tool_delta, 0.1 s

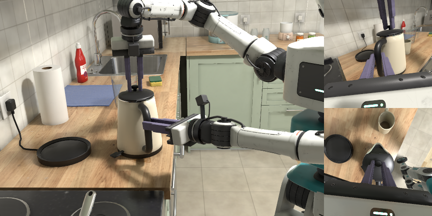R -104 348 1096, -3 99 13, 99 1 16, 23. L -53 426 967, -75 14 65, 65 1 76, 23. Camera 572, -2 36 93, 100 4 0

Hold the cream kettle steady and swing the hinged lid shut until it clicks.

R500500500500500500528 L500499500501500498477
